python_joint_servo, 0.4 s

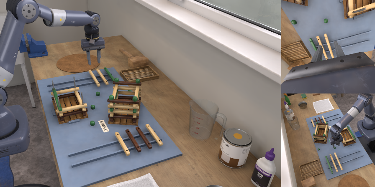R joints -23 39 63 0 77 -67, 554 207 178, 0 0 -100, -100 0 0, 40. Torso joints 531. Base. Camera 237 -1071 794, 36 77 -53, 91 -41 2
arm.servo_j([-0.401, 0.684, 1.107, 0.000, 1.348, -1.170])
arm.gripper.move(0.040)
torso.move(0.531)
base.move(0.000, 0.000, 0.000)

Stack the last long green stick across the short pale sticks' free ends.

arm.servo_j([-0.432, 0.980, 0.673, 0.001, 1.479, -1.139])
